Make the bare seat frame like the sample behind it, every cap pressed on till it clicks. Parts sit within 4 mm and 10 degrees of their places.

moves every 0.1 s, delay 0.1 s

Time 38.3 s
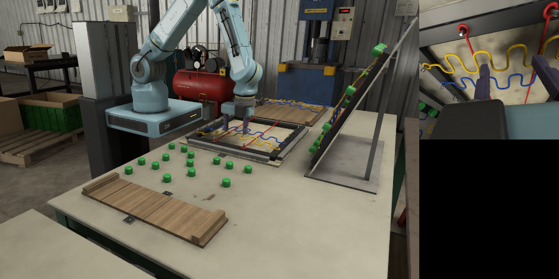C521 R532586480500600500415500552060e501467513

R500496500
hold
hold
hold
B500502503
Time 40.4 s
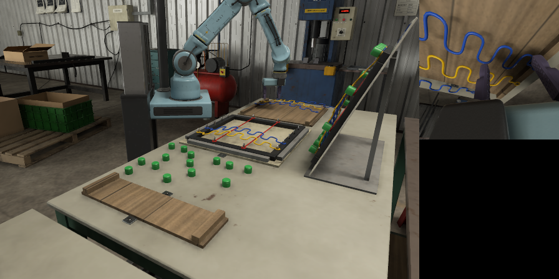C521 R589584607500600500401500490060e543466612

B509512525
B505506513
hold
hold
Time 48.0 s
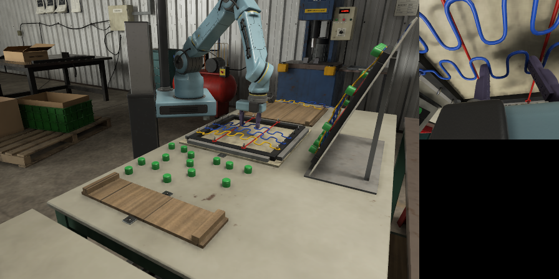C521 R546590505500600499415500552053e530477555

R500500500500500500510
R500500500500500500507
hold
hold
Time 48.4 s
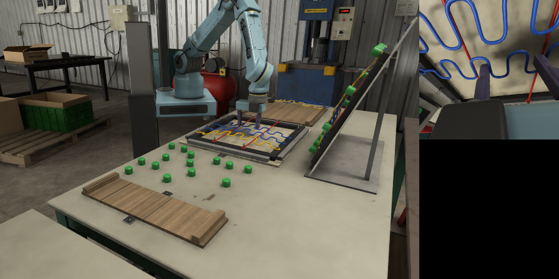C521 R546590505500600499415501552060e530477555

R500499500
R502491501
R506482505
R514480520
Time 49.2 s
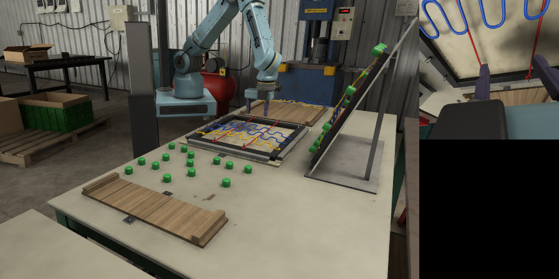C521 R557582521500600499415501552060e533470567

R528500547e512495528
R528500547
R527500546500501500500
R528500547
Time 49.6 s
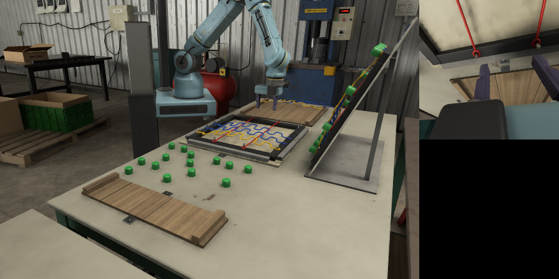C521 R570582541500600499415501552060e539467580

R528500547
R527500546
R527500546
R528500546
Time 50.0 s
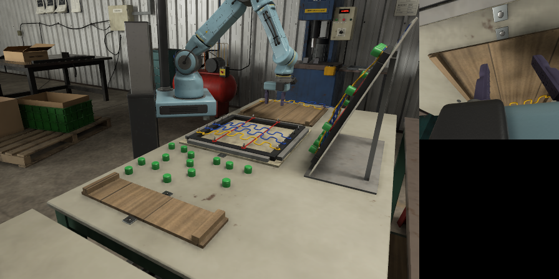C521 R583582561500600499415501553060e545467595

R528500547
R527501547
R528500546500501500500
R528500546
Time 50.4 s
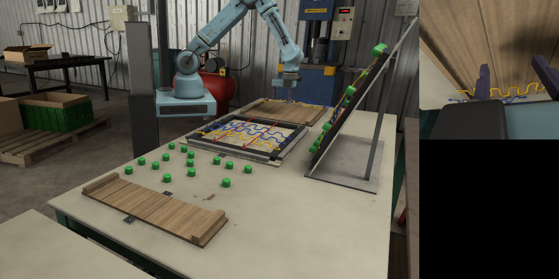C521 R596582581500600499415501553060e550469609

R527500545
R523500540
R520501534e505508517
R515500525
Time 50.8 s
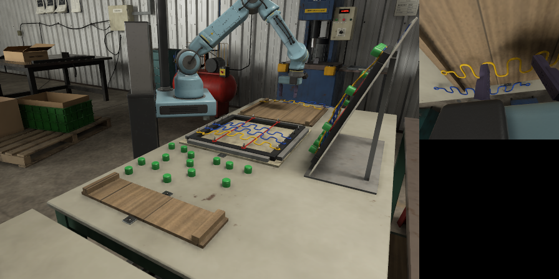C521 R607582599500600499416501554060e554473622

R510500516
R505500508
R501500502
hold
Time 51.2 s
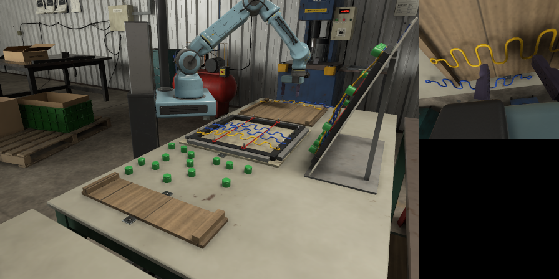C521 R611582605500600499416501554060e555475626

hold
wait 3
R500500499
hold
hold
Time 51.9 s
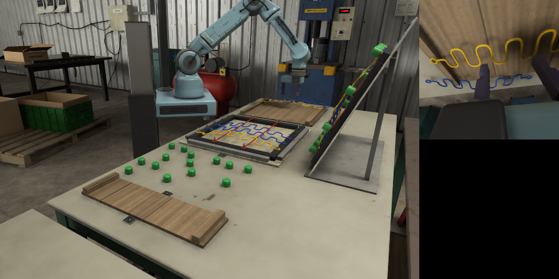C521 R611582605500600499416501554060e555475626

hold
R500507500
R500514500
R500518500
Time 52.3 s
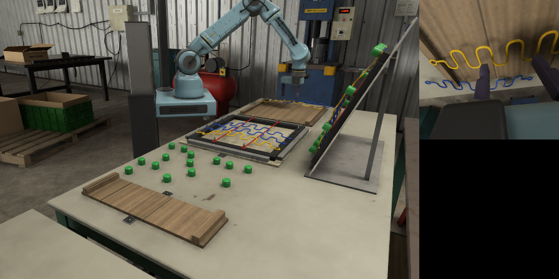C521 R611584605500600499416501554060e555476626

R499517500501500500500
R499512501
R499508501
R499504501
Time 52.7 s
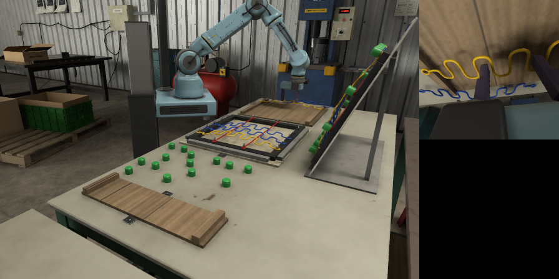C521 R611590605500600500416500554060e558480625

hold
R500500500
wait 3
R500500500500500500460
R500500500500500500460
R500500500500500500460
hold
hold
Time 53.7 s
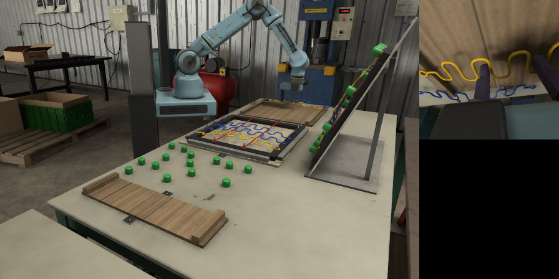C521 R611591605500600500416500554060e559480625

hold
R500500500500500500460
R500500500500500500490
R500494499500500500490
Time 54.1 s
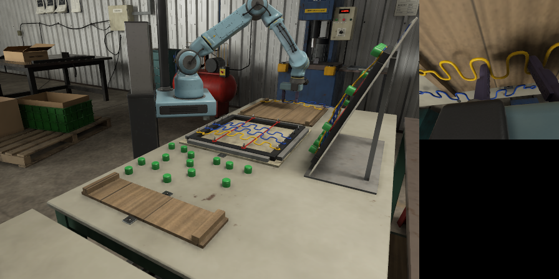C521 R611591605500600500416500554053e559480625

R499485499500500500490
R493479490
R484479473
R477485460
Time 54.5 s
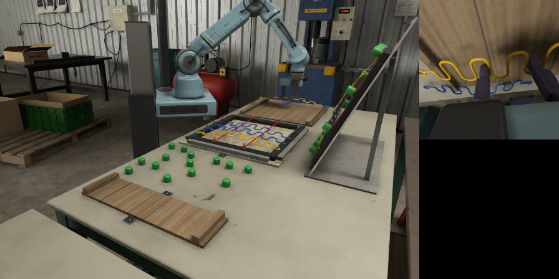C521 R609584602500600500416500554053e556476624

R474493456
R474498455
R474500455499499500500
R473500454
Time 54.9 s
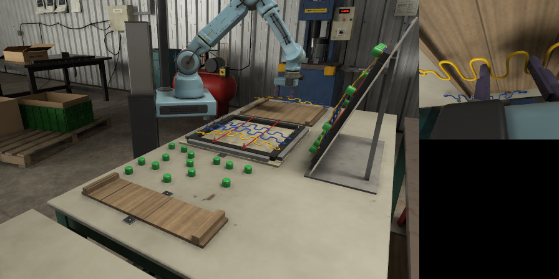C521 R597581583501600500415501553053e551470613

R473500455
R473499455
R473499455
R473500455
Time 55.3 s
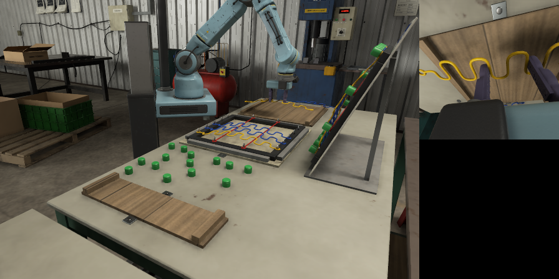C521 R584581564501600499415501553053e547467600

R473500455500499501500
R473500456
R473500455500500500500
R475501458
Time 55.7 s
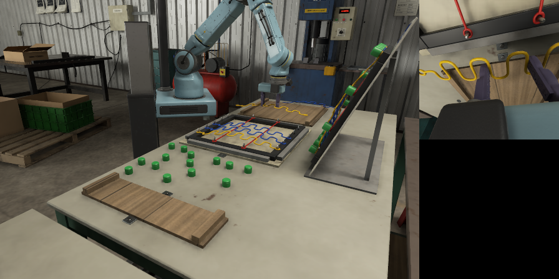C521 R570582542500600500415500552053e540467583

R478501463500500500500
R484503472
R490505483
R495505492
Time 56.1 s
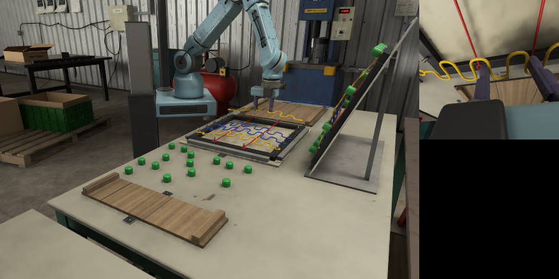C521 R562583530500600500415500552053e537468576

R498502497
hold
hold
R500503500
R500507500
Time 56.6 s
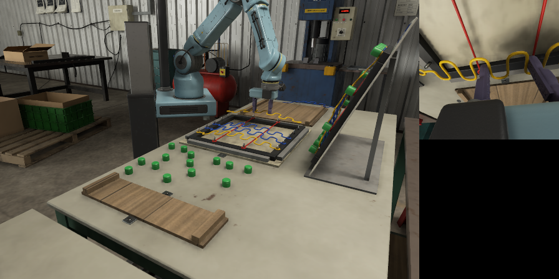C521 R562584529500600500415500552053e537469574

R500510500
R500512500
R500512500
R500509500
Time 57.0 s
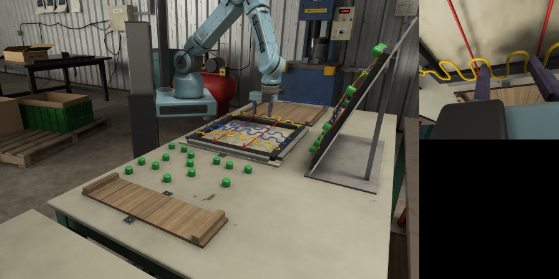C521 R562588529500600500415500552053e539471572

R500505500
hold
R500500500
hold
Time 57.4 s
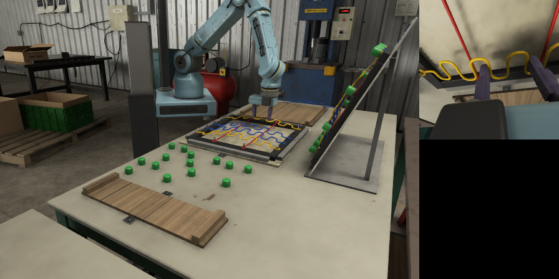C521 R562590529500600500415500552053e540473571

R500500501500500500510
R500500500500500500507
hold
hold
R500498501
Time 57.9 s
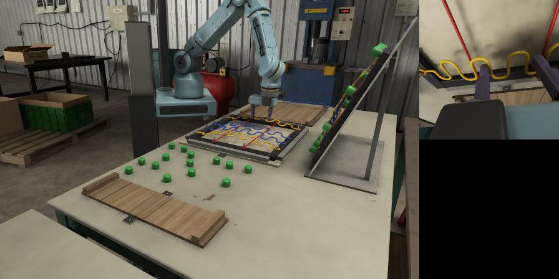C521 R562590529500600500415500552060e540473571

R503491502e496495503
R508484506
R518486519500501500500
R529491532500502500500
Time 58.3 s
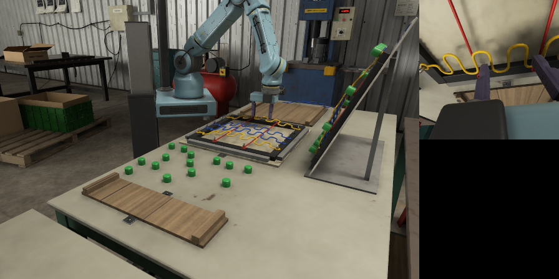C521 R563587530500600500415500552060e539471573

R534496539500503500500
R534499540500503500500
R535500540500503500500
R534500539500503500500
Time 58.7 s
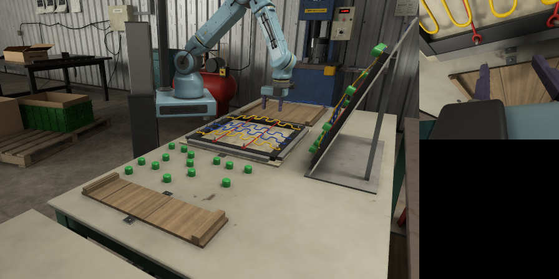C521 R577584545500600500417500555060e545470586

R534500540500503500500
R534500540500503500500
R535500539499502500500
R534500540500502500500
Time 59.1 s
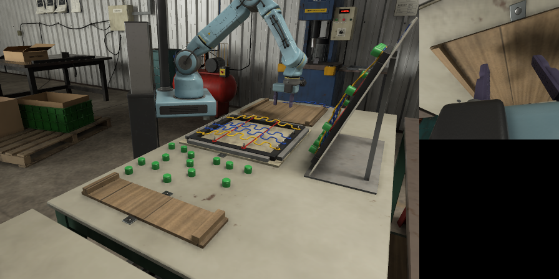C521 R595584564500600499420500560060e554474603

R534500540500503499500
R534500539500503499500
R534501540500503500500
R534501540500503500500
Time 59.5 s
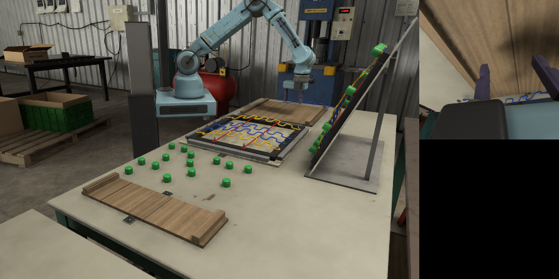C521 R609584579500600499422501563060e558478612

R534500539
R534500539500502499500e510518520
R534500539500503500500e511521520
R534501539500503500500e511523520
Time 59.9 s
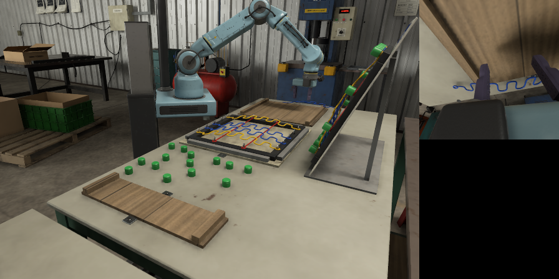C521 R624584596500600499424501566060e563486623

R530502535499503499500e510523517
R525502529e509521513
R518503520500501500500
R511504512
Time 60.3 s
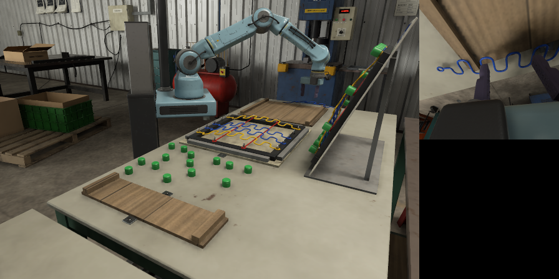C521 R638585611500600498427502569060e568496630

R505504505
hold
R500500500
hold
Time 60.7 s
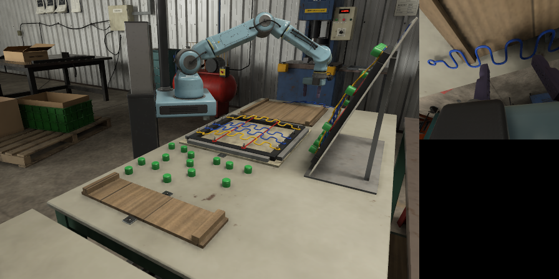C521 R641586614500600498428501569060e569499631

R500501500
R500507500
R500513499
R500516499499500500500
R500516500
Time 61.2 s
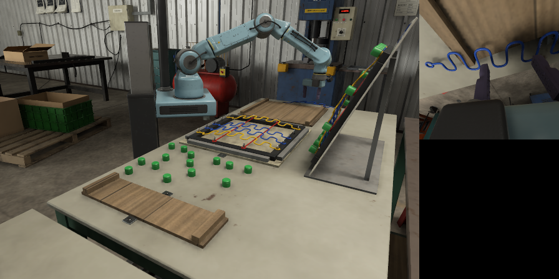C521 R641589614500600498428501569060e570501631

R500512501
R499508500
R499504500
hold
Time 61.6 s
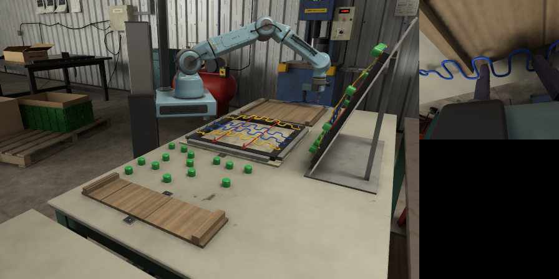C521 R641594614500600497428502569060e571504632

hold
hold
R500500500500500500460
R500500500500500500460
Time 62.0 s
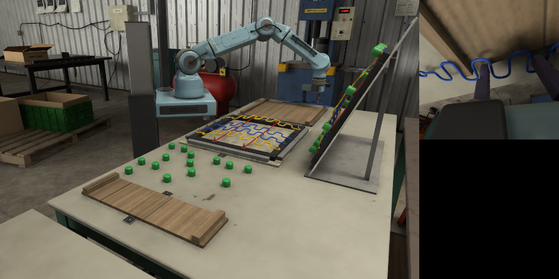C521 R641594614500600497428502569059e571504632

R500500500500500500460
R500500500500500500490
R500495500500500500490
R499485500500500500490
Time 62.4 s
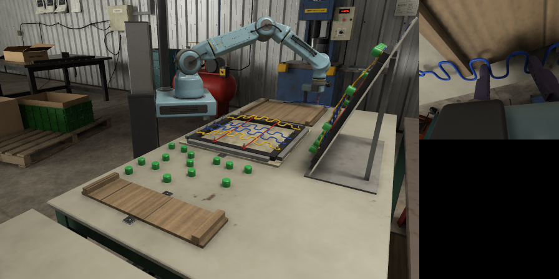C521 R641594614500600497428502569053e571504632

R494475494
R486469483500499500500
R477474472500498500500
R471486465500498501500
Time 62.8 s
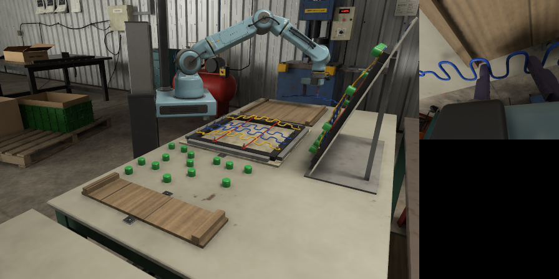C521 R637583609501600497427502568053e568496631

R468496462500498501500
R468499461501497501500
R467499460
R467500461500498501500
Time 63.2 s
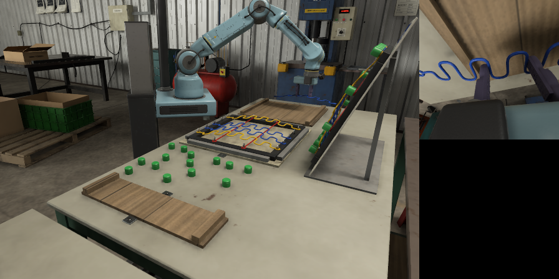C521 R622581593500600498424501565053e562484623

R467500462500497500500
R467500461501498500500
R467500460501498501500
R468500460500498501500
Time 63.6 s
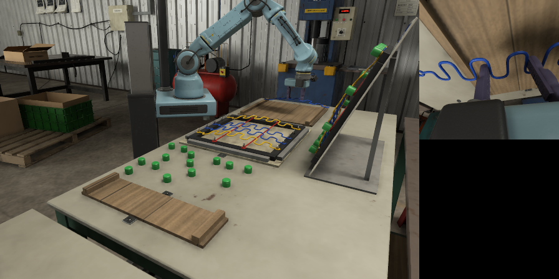C521 R607582576500600499422501563053e557477612

R468499461500498501500
R467499461500498501500
R468500461501498500500
R467500461501498500500
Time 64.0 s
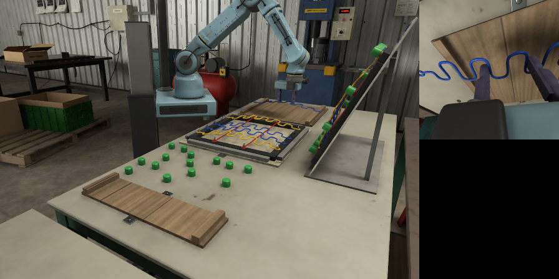C521 R592582560499600499420500560053e552472600

R467500460500498501500
R468499461500498501500
R468499461500497500500
R467500461501497500500
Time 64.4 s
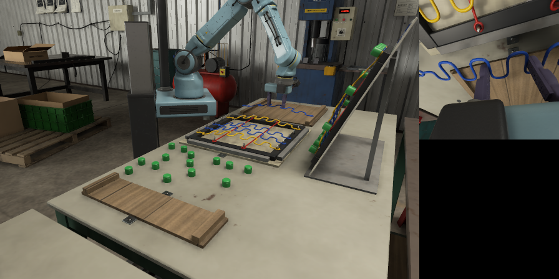C521 R577581543499600500418499557053e546470588

R467501461501498501500
R467500460500498501500e482500469
R469500463500498500500e483501471
R474501469500498500500e487502476
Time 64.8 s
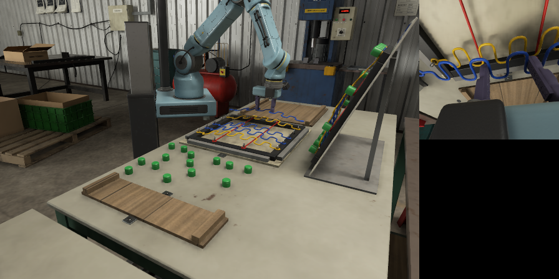C521 R562582526498600501416498553053e538469575

R481503477e491504482
R487505485e495505488
R493505492e499504493
hold
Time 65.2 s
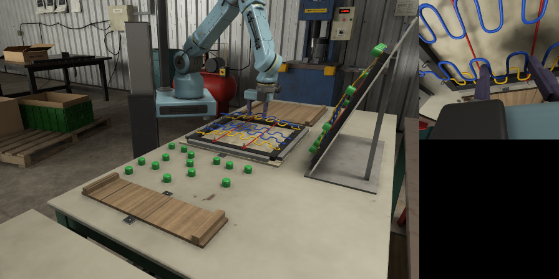C521 R554583517498600501415498552053e534471566

hold
hold
hold
R500503500501499500500
R500506500
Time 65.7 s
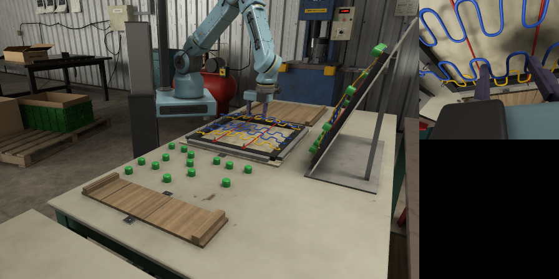C521 R554584517498600501415498552053e534471566

R500510500
R500511500
R500511500
R500509500
